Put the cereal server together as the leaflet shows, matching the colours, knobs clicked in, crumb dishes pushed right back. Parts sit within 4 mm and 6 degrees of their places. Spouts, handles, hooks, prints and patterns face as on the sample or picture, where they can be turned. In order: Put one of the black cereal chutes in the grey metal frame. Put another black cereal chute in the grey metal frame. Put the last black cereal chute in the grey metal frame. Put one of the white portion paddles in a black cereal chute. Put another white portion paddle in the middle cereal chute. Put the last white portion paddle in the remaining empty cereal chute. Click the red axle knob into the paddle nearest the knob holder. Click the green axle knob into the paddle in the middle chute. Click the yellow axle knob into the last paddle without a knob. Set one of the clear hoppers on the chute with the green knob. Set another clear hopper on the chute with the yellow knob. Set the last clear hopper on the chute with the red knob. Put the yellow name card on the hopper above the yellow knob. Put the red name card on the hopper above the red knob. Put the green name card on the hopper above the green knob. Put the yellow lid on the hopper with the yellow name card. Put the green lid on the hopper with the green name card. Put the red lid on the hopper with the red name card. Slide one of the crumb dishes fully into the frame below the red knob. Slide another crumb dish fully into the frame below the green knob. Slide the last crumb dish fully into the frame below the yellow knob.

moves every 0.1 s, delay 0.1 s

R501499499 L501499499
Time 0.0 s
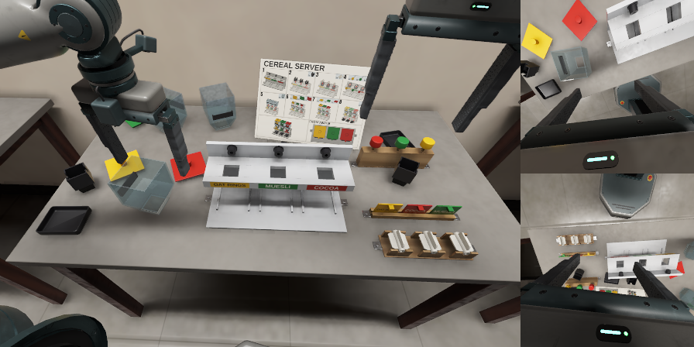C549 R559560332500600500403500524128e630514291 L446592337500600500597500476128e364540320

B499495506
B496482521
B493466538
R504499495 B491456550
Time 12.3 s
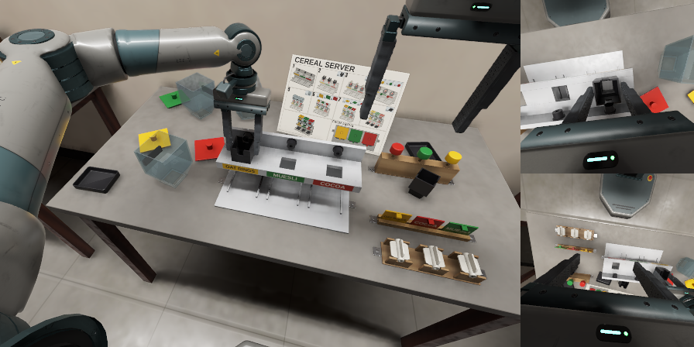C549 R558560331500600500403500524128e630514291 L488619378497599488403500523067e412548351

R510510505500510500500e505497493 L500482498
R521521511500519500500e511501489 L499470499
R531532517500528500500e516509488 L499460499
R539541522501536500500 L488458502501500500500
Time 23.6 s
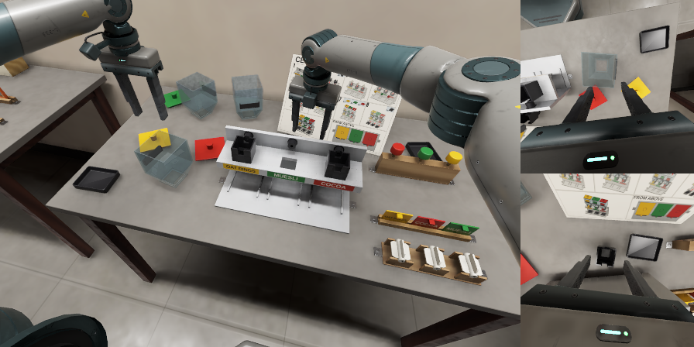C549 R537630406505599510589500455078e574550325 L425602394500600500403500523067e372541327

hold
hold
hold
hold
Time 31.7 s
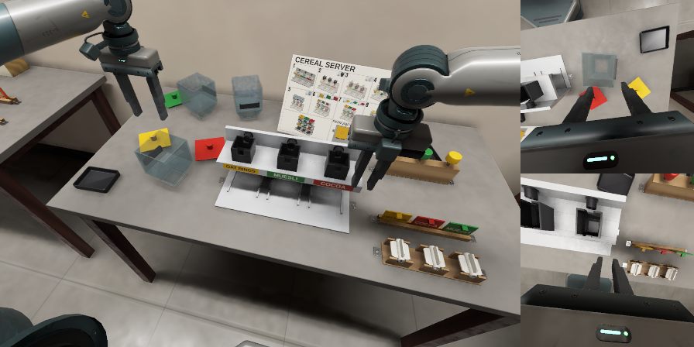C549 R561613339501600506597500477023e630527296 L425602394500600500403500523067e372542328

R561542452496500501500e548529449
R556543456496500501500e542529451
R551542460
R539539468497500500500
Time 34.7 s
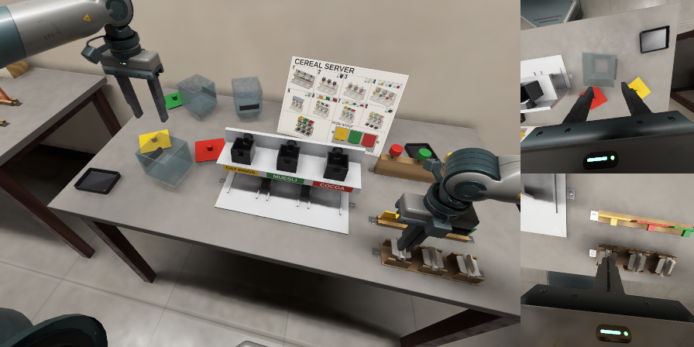C549 R586642320500600500597500477002e651547274 L425604394500600500403500523067e371542328

R456456524e470474541
R448452529e464471546
R445450530e460469546
R443449531e456470545
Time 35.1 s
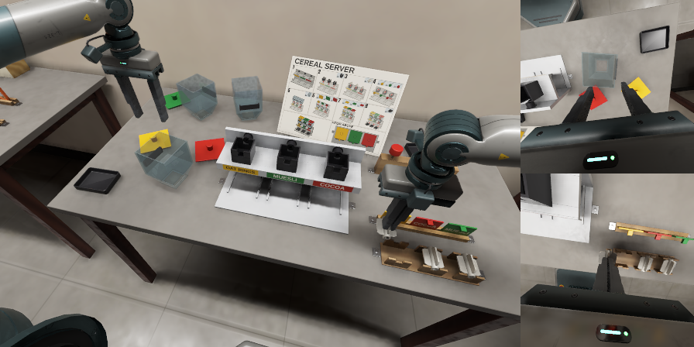C549 R571628328501600500597499477002e641538287 L425604394500600500403500523067e371542328

R443450531e454471542
R442453531e450473541
R441456533e447476539
R439460534e444479538
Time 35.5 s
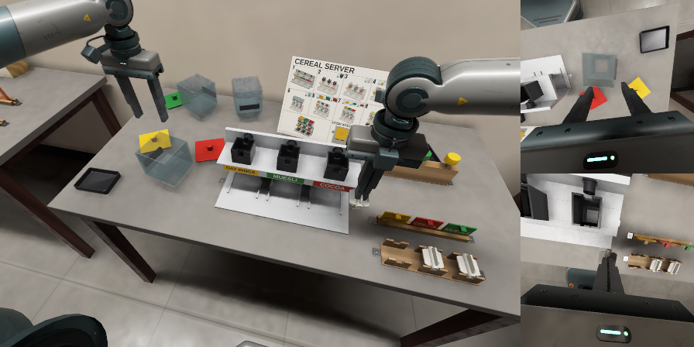C549 R555614338501600499597499477002e630531297 L425604394500600500403500523067e371542328

R437465535e440483537
R435470537e437487535
R433475538
R432481539
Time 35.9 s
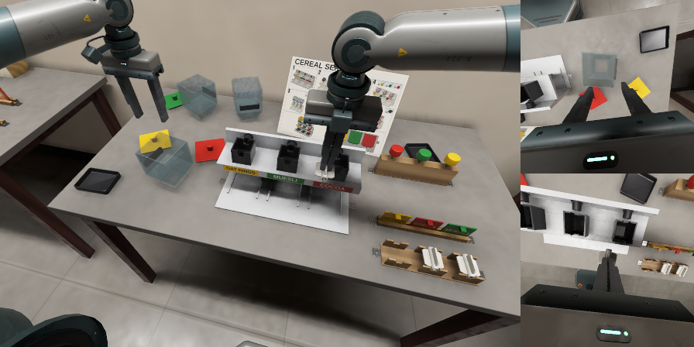C549 R532602351501600499597499477002e606523312 L425604394500600500403500523067e372542328

R431486540
R431492540
R431498541
R433502540
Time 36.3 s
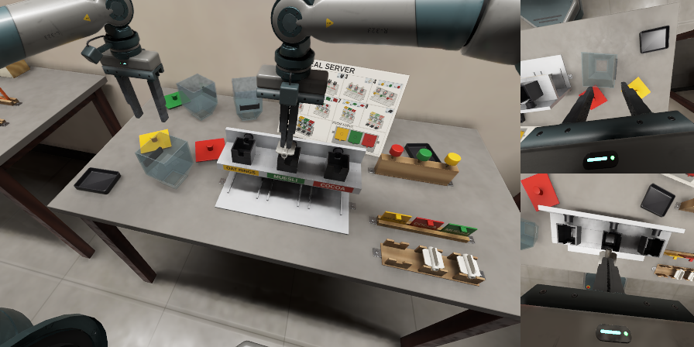C549 R509599364501600499597499477002e581524320 L425604394500600500403500523067e372542328

R437504539
R447507532
R462511523
R478511513
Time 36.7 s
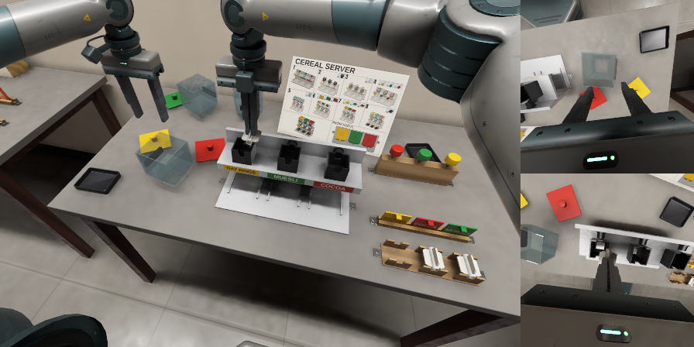C549 R493601375501600498597499477002e563528323 L425604394500600500403500523067e372542327

R491508506
hold
hold
hold
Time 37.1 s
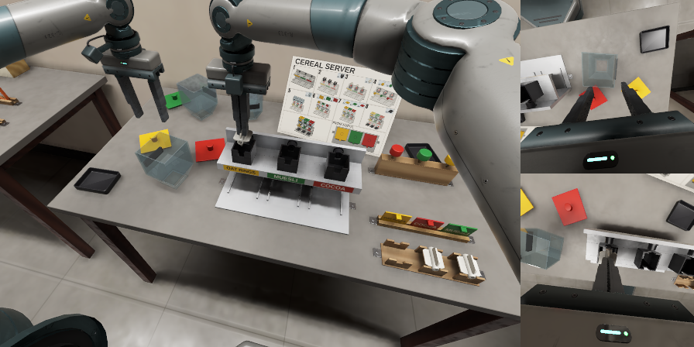C549 R488603377500600500597500477002e555531324 L425604394500600500403500523067e372542328

hold
R501506500
R501512501501500501500
R501517501
R501518500
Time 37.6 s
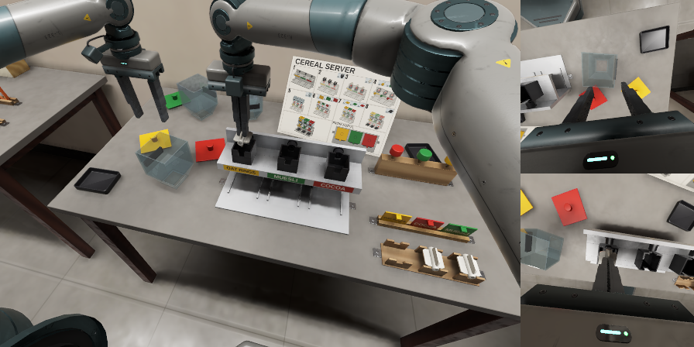C549 R488606378500600500597500477002e555533325 L425604394500600500403500523067e372542328

R500518499
R500518498
R500518498
R501517498
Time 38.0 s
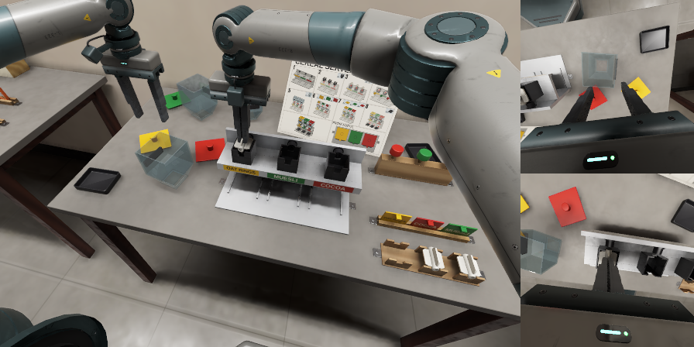C549 R488611378500600501597501477002e556535325 L425604394500600500403500523067e372542328

R501517498
hold
hold
hold
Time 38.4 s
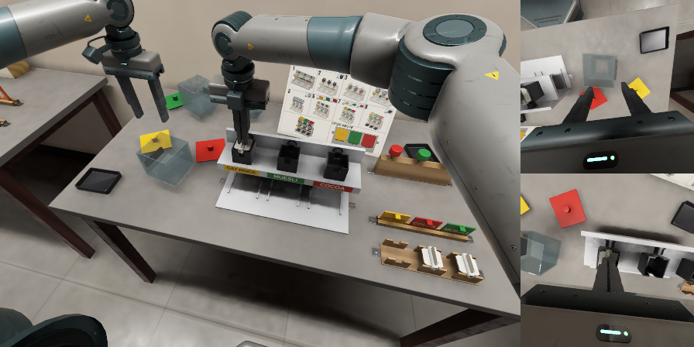C549 R488612380500600504597501477002e556536326 L425604395500600500403500523067e372543329

hold
hold
R501511498
R501506498
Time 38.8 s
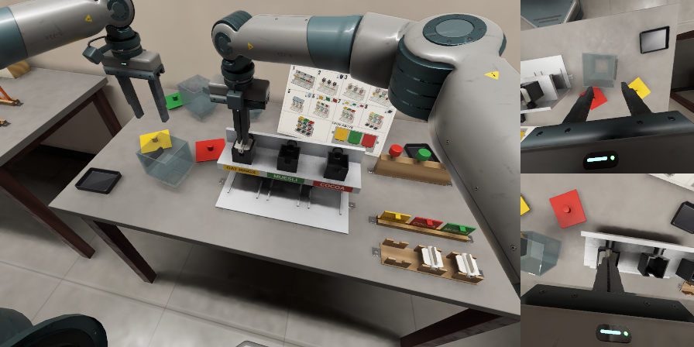C549 R488612380500600504597501477002e556536326 L425604395500600500403500523067e372542329

R501500498
R501495498
R501490497
R501486497
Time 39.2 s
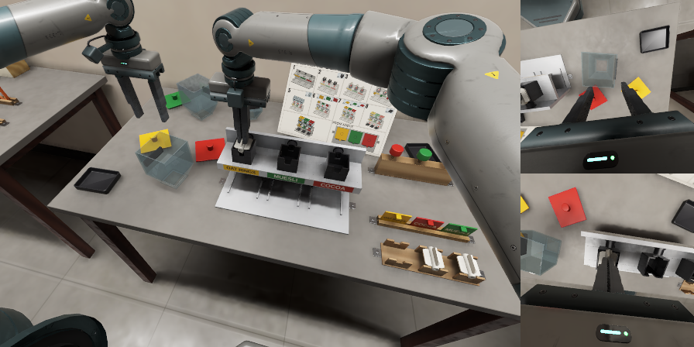C549 R488611378500600501597500477002e555535325 L425604394500600500403500523067e372542328

R501487497
hold
hold
R501498499
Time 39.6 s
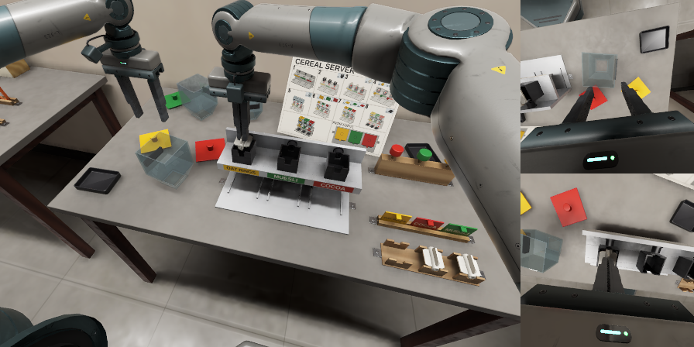C549 R488608378500600500597501477002e556534325 L425604394500600500403500523067e372542328

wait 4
R501499498
hold
hold
R501494498
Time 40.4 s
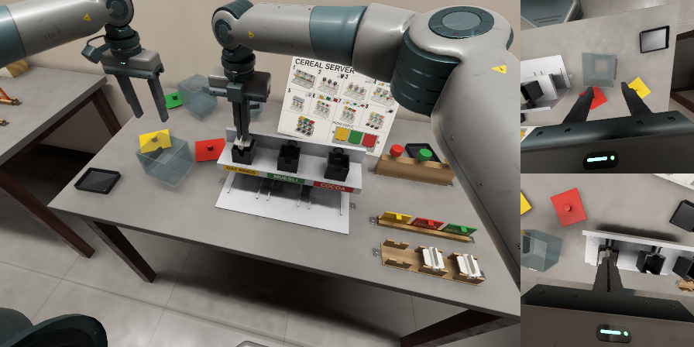C549 R488608378500600500597501477002e556534325 L425604394500600500403500523067e372542328

R501490498
R501487498
R501487497499500500500
hold
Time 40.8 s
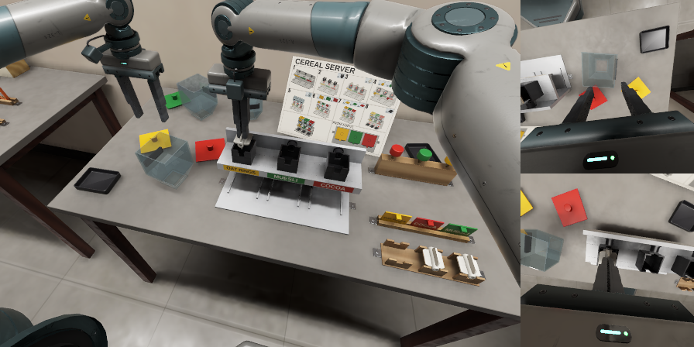C549 R488606378500600501597501477002e556532324 L425604394500600500403500523067e372542327

R501494498
hold
hold
hold
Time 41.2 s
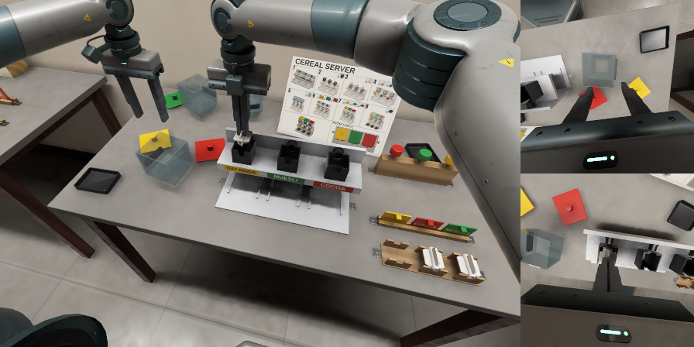C549 R488604378500600499597500477002e556531324 L425604394500600500403500523067e372542327

R501505499
R501511500501500499500
R501517499
R500518499
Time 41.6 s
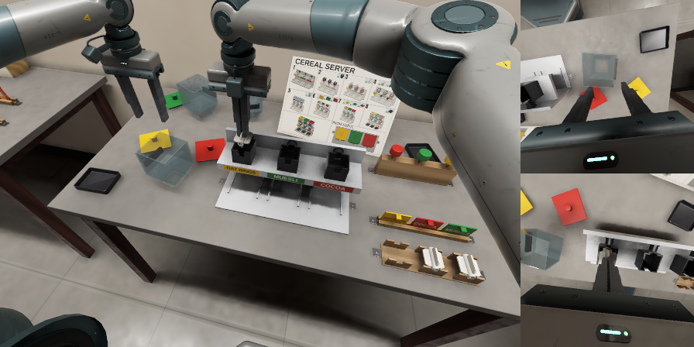C549 R489606378500600500597500477002e555532324 L425604394500600500403500523067e372542328

R500518498
R501517498
R501517499
R501516499
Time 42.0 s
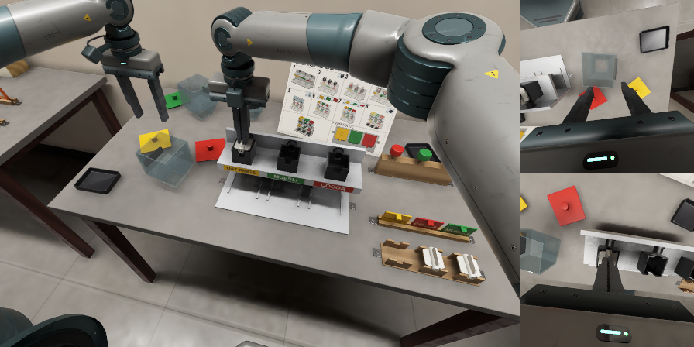C549 R488612378501600500597499477002e555536325 L425604394500600500403500523067e372542328

R501511499
hold
hold
R501500498
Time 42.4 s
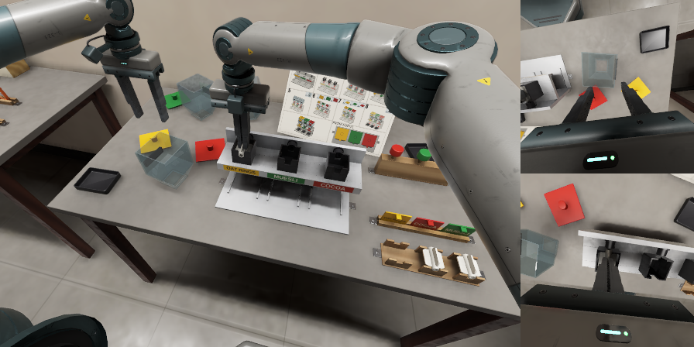C549 R488615378500600500597500477002e555538325 L425604394500600500403500523067e372542328

hold
hold
R501500499500500500515
hold
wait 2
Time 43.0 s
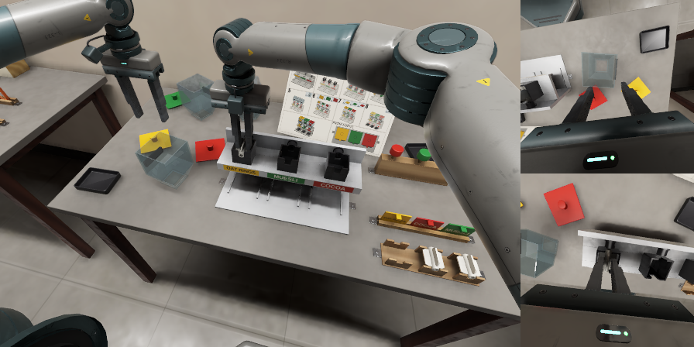C549 R488616378500600500597500477017e555538325 L425604394500600500403500523067e372542328

R501492498
R501481498
R511471493
R527468484
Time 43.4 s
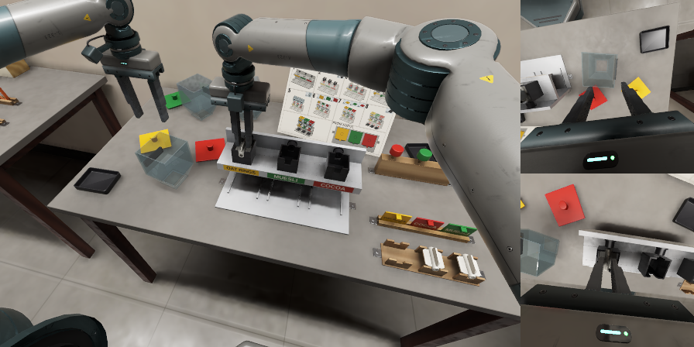C549 R489613378501600500597499477017e555537325 L425604394500600500403500523067e372542327

R546471474
R561477466
R569485461499500501506e578481485
R573493459
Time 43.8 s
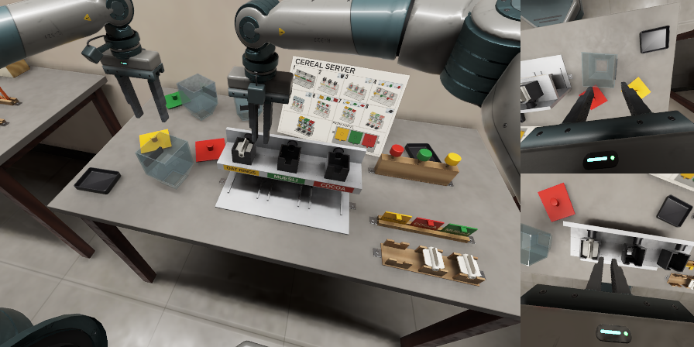C549 R503604370500600501597500477017e570529323 L425604394500600500403500523067e372542328

R573502458499500500500
R573509458
R572516459
R572522460
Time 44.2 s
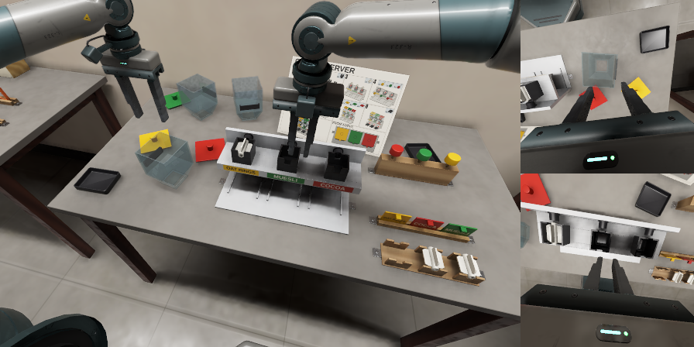C549 R529605356500600501597500477023e602525314 L425604394500600500403500523067e372542328

R571525460
R571526460e563514463
R571525460e560512459
R570525460
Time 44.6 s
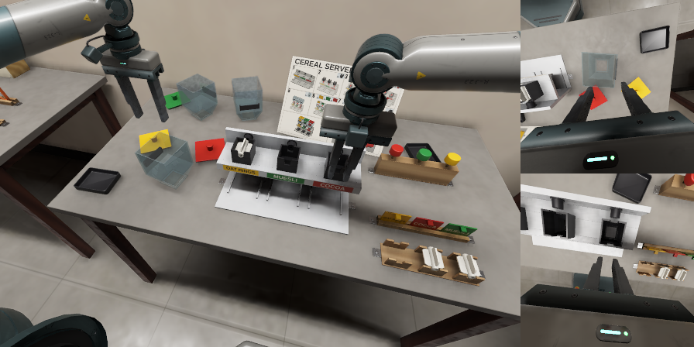C549 R548613346500600501597500477023e619529305 L425604394500600500403500523067e371542328

R570525460
R570526460
R570526460
R570526460e548518440
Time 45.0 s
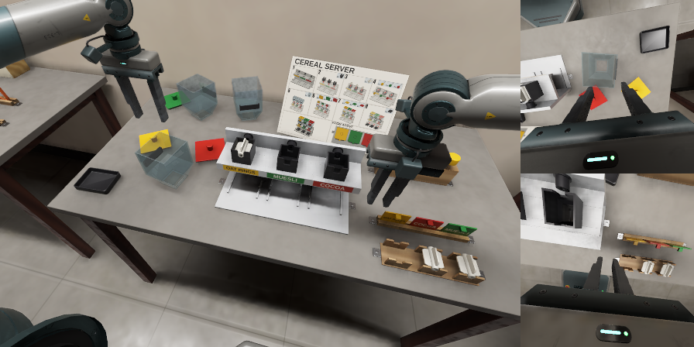C549 R574622332500600501597500477023e642535285 L425604394500600500403500523067e371542328

R570525460
R570525461
R566525463
R558525467
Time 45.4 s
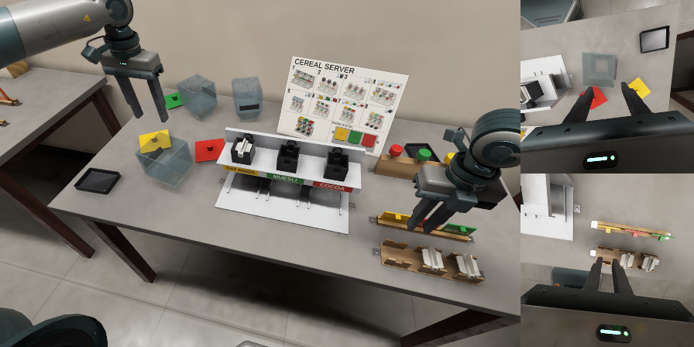C549 R596631320500600500597500477023e656541263 L425604394500600500403500523067e371542328

R544525474e516512461
R526525485e508510480
R512526493
R503528497
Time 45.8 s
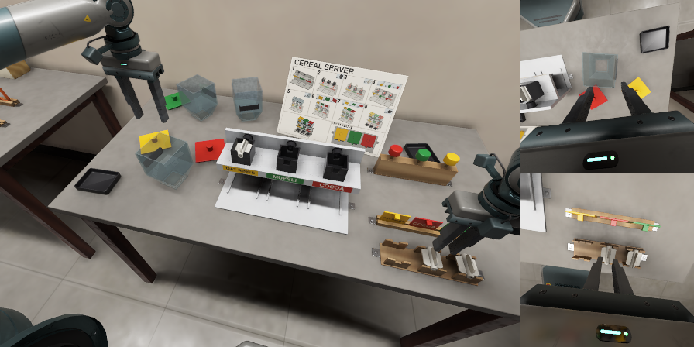C549 R606638314500600500597500477023e660545254 L425604394500600500403500523067e371542328

R500527499
R500525499
R500519499
R500511499
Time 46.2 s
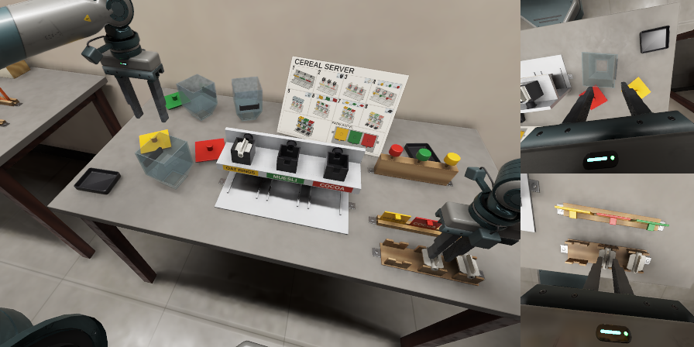C549 R607647314500600500597500477023e660549254 L425604394500600500403500523067e371542328

hold
hold
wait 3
R499500500
hold
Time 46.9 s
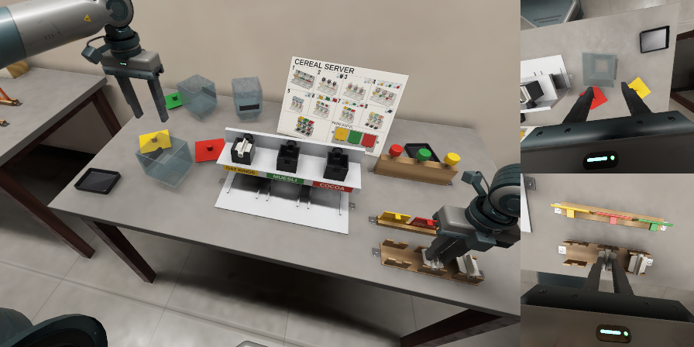C549 R607649314500600500597500477023e660550255 L425604394500600500403500523067e371542328

hold
hold
hold
R500499499500500500477
hold
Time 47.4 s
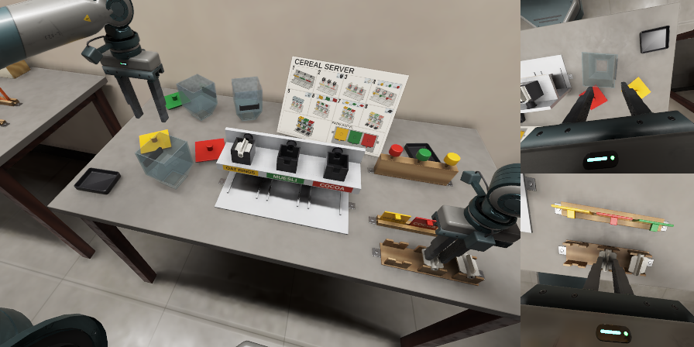C549 R607649314500600500597500477023e660550255 L425604394500600500403500523067e371542328

hold
hold
R500493499
R499483499
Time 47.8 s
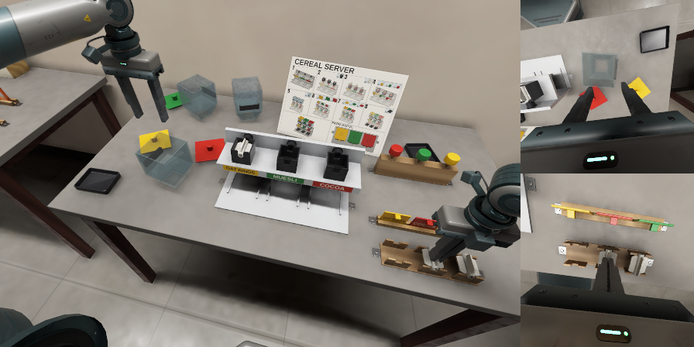C549 R607649314500600500597500477002e660550255 L425604394500600500403500523067e371542328

R492473503
R480465509
R465460515e486478532
R453456521
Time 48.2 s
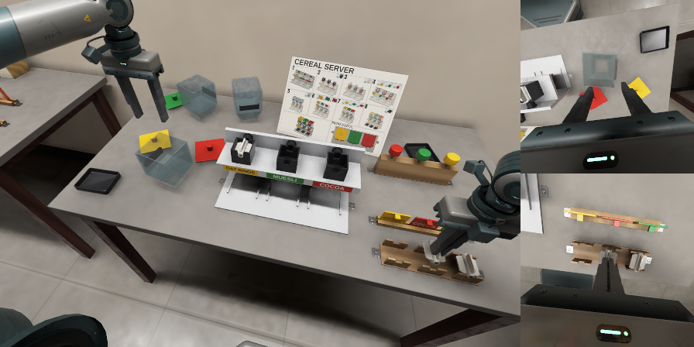C549 R603641316500600500597500477002e660548256 L425604394500600500403500523067e371542328

R445453525
R441452526
R439451527e463470555
R438451527e460469553
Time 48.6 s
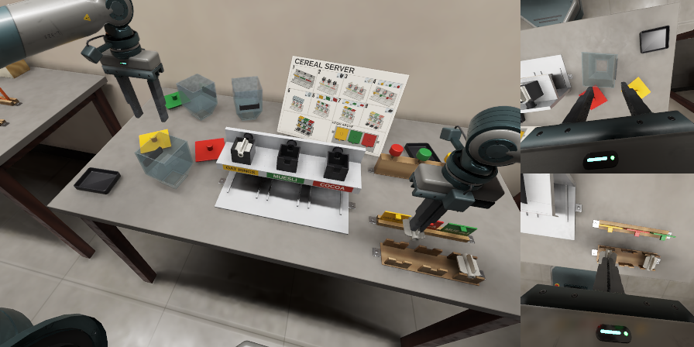C549 R584624325501600500597499477002e650537275 L425604394500600500403500523067e371542328

R438453528e455468552
R437456530
R436460533
R435464537
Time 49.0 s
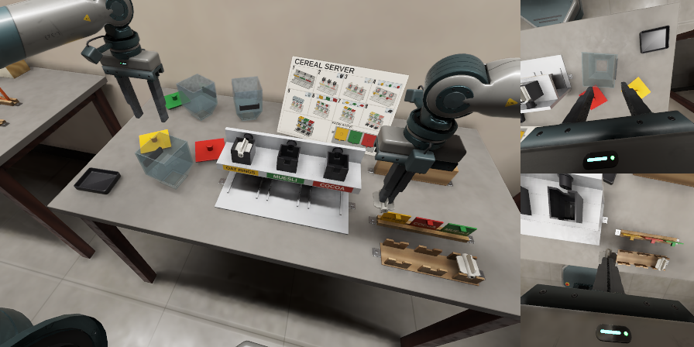C549 R564610335501600500597499477002e635527291 L425604394500600500403500523067e371542328

R435470540
R435476543
R436482546
R437488549e432498540
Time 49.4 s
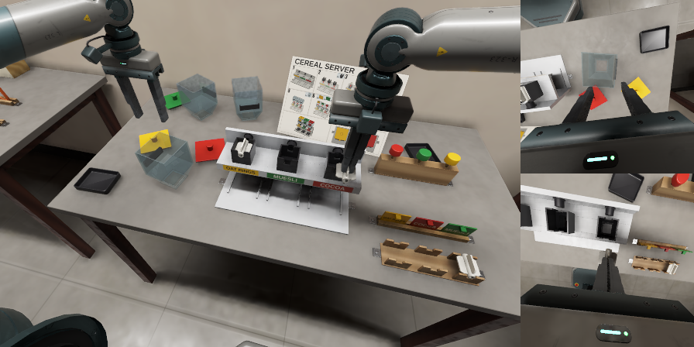C549 R543601349501600499597499477002e615523306 L425604394500600500403500523067e372542328

R439494550e431502536
R443499550
R453505543
R467510531
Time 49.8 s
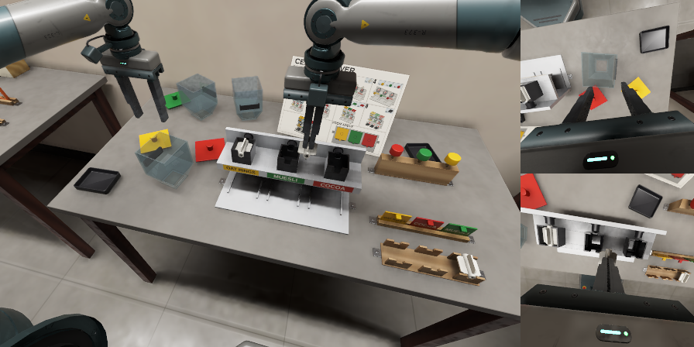C549 R524600365501600499597499477002e594523317 L425604394500600500403500523067e372542327

R481512519
hold
hold
hold
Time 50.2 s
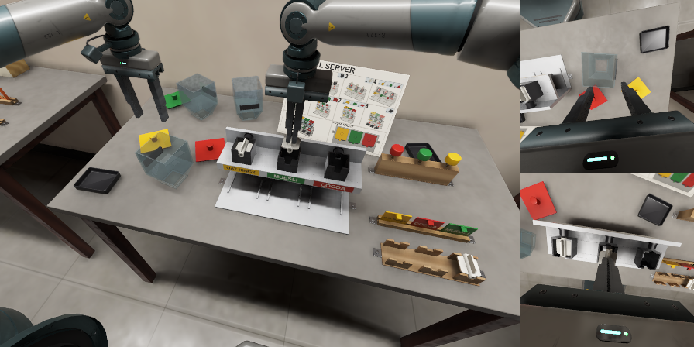C549 R519603370500600500597500477002e587526319 L425604394500600500403500523067e372542327

hold
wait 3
R502499498
hold
hold
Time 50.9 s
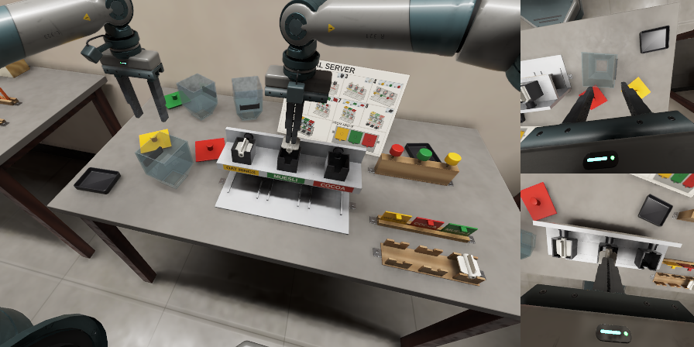C549 R519603370500600500597500477002e587526319 L425604394500600500403500523067e372542327

hold
hold
R501505500501501500500
R501511501
R500516501
